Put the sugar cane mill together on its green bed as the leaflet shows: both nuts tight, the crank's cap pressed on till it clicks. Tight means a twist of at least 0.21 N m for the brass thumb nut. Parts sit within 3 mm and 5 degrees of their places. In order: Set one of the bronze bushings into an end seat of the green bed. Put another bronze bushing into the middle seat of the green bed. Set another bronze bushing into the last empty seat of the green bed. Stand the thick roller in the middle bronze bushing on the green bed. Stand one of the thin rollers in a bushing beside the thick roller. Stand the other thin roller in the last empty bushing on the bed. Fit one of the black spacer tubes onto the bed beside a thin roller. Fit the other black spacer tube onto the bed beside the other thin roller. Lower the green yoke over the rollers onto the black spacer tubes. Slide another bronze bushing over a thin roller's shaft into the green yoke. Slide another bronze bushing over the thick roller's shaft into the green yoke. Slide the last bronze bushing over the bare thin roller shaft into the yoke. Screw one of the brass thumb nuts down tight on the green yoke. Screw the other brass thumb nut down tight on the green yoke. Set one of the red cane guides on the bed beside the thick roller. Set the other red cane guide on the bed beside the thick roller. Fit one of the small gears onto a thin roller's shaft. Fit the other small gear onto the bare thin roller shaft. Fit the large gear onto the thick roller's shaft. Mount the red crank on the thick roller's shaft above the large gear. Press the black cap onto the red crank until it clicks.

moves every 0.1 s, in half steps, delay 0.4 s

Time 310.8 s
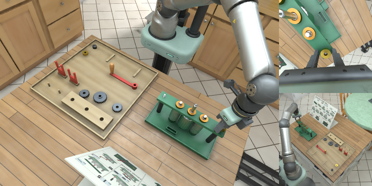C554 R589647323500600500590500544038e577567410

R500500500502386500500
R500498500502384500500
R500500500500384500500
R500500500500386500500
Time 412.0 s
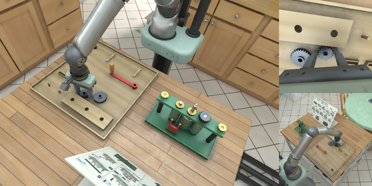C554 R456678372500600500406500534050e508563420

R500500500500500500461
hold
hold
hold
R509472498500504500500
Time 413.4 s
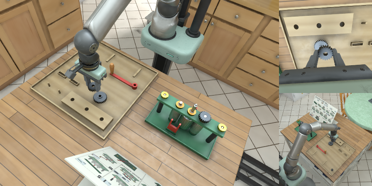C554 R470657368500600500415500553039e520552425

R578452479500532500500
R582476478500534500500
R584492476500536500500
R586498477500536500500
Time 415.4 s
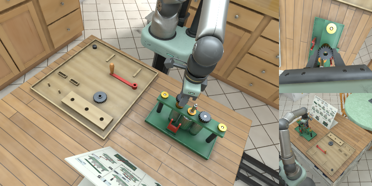C554 R553638345500600501523499597039e566546428

hold
hold
R500500500
R500504500498502500500
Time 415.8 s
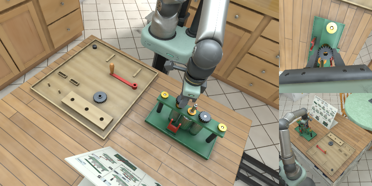C554 R554640345500600501523499597039e566547427

R502506500
R502506500
R500508500
R500510502
R500510502
R500508500
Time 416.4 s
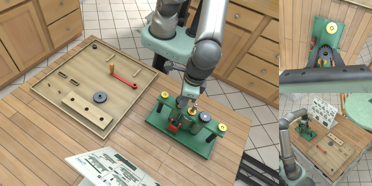C554 R554641345500600500524500597039e566547428

R500508500
R500508500
R500506500
hold
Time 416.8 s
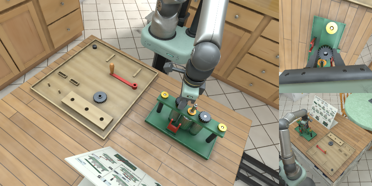C554 R554643345501600500524500597039e566547427

hold
R500500500500512500500
R500498500500520500500
R500498500500508500500
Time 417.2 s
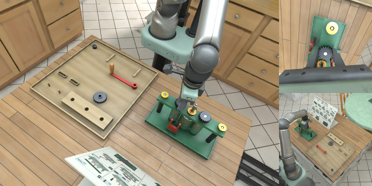C554 R554645345500600500524500597039e566548426

R500498500500494500500
hold
hold
R500500500500498500530
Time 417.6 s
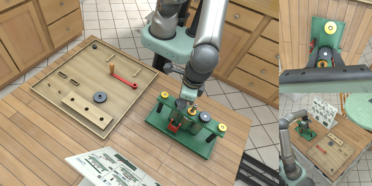C554 R554645345500600500531500595039e567548426

hold
hold
hold
hold
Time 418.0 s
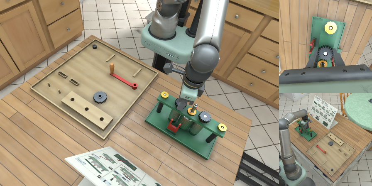C554 R554645345500600500529500596039e567548426

hold
R483482505
R461466511500498500500
R431474521500496500500
R409492527500494500500
R398500528500494500500
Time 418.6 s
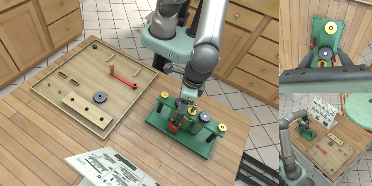C554 R554645345500600500528500596069e567548426

R396506528500494500500
R398520528500494500500
R402532529500494500500
R405540528502494500500
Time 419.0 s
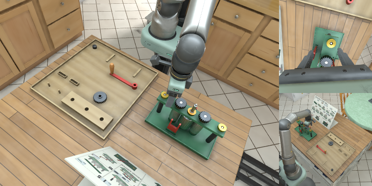C554 R540640349500600500525500597069e560544430

R405542526502494500500
R405544526500494502500
R407544528500494502500
R407544528500494500500
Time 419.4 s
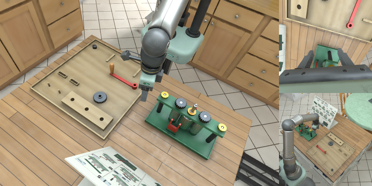C554 R517644356501600500520500598069e551544429

R407546526500494500500
R411544525
R424542521500496502500
R446542516
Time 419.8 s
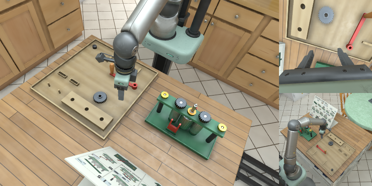C554 R497654362500600500516500599069e542548424

R472538509500498500500e481522484
R489520502e494512489
R496506501e501502496
hold
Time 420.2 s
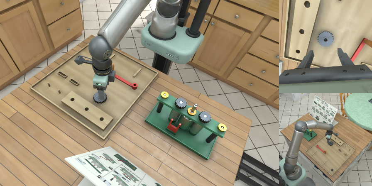C554 R477663367500600500512500599069e530553420

hold
R500524498
R500548498
R500548498
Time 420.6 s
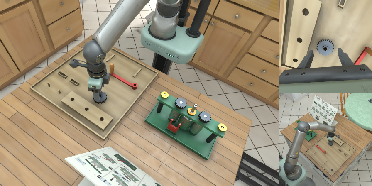C554 R473669369500600500511500599069e527556417

R502530500
R500514500
hold
hold
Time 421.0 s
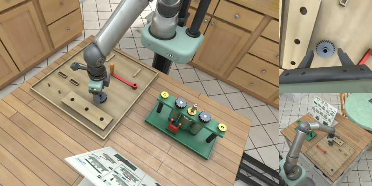C554 R473674368500600501511499599069e526559415

hold
R502500500498500500460
R502500500498500500460
R500500500500500500460
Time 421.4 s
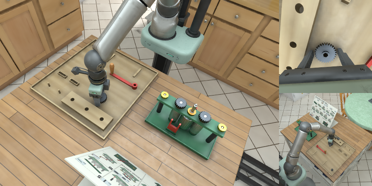C554 R473678368500600500511500599069e525561414

R500500500500500500490
R500500500500500500490
R500500500500500500490
hold
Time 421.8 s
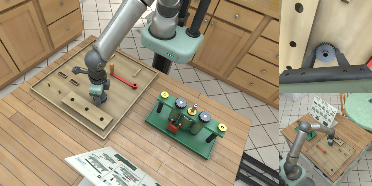C554 R474678368500600500511500599055e525561414

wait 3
R507472497
R520444494
R539426488
R557420481
R566418479
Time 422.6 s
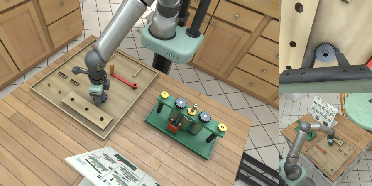C554 R474678368500600500511500599055e525561414

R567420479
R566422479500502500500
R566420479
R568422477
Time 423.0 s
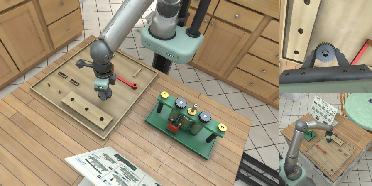C554 R482664366500600500511500599055e533553420

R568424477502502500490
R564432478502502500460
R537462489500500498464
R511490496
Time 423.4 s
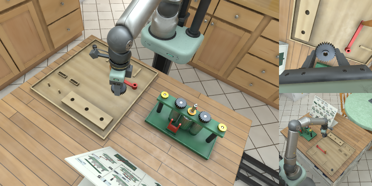C554 R496646361500600499512501599044e542545427

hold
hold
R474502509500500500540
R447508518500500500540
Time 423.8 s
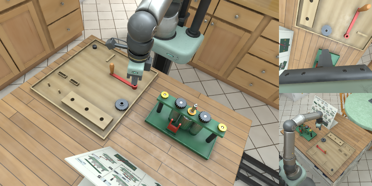C554 R509633357499600500513500599000e548542432

R447540518500500500540
R465574511500500500530
R483594505
R493598503
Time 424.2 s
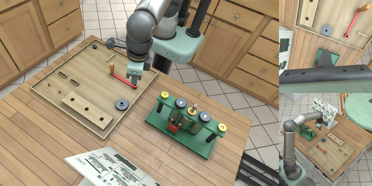C554 R507633357500600500513500599009e547542432

R500594502
R500586500
R500568500
R500548500
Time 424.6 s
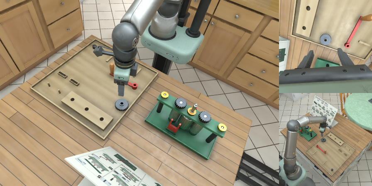C554 R498647360500600500513500599069e543546427

R500526500
hold
hold
hold
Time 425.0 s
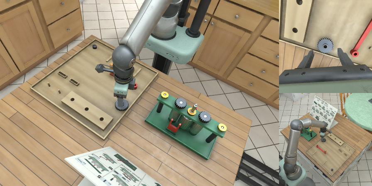C554 R498665360500600500513500599069e541552419

hold
R500524500
R500548500
R500548500
R500530500
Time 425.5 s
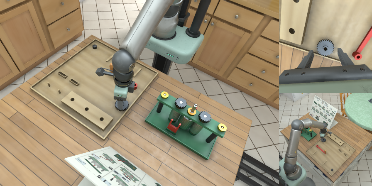C554 R498669360500600500513500599069e540553417

R502514500
hold
R500500500
hold
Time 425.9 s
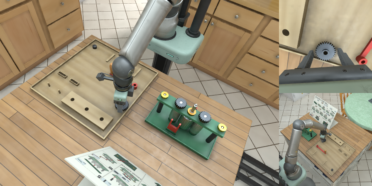C554 R498676360500600500513500599069e539557414

R500500500500500500460
R500500500500500500460
R500500500500500500460
R500500500500500502490
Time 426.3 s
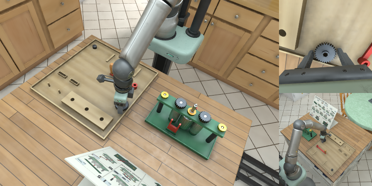C554 R498678360500600500513500599069e538558413

R500500500500500500490
R500500500500500500490
hold
hold
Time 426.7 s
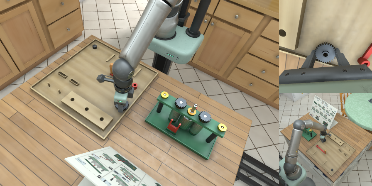C554 R498678360500600500513500599055e538558413

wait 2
R507474497
R518446493
R539428488
R555422482500502500500
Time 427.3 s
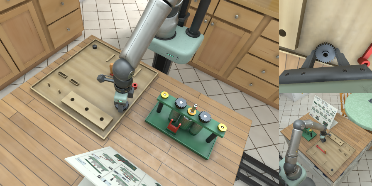C554 R498678360500600500513500599055e538558413

R563420480
R566422479
R564424478500502500500
R566424479
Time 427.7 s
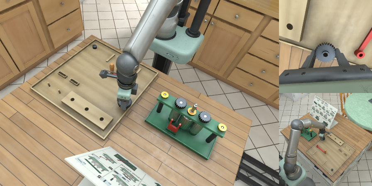C554 R503668359500600500513500599055e543553418

R566424479
R566424479500502498500
R566426479
R570430477500502500500
